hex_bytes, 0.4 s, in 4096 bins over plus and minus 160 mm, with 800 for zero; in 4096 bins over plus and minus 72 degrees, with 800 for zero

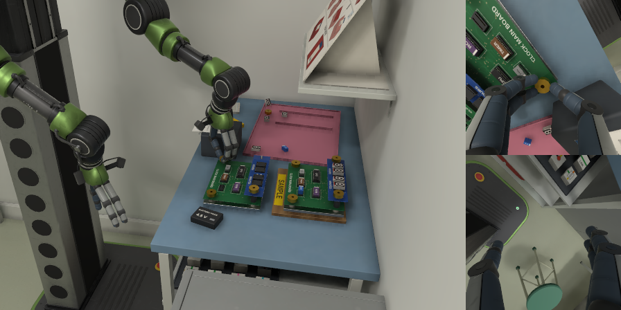R -315 721 917, 23 96 -17, 60 -28 -75, 126, tips 0 -75 146, 12 74 147, -12 74 147. L -18 655 1105, 9 99 -13, -60 16 79, 18, tips 0 18 145, 12 -17 146, -12 -16 146. Base. Camera 1503, 1 51 86, 100 -2 0

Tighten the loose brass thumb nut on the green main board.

8008008008008008000008008008008008008008008008008167FC80580474A3A8D3B8008108018007F18008007F0800800800800
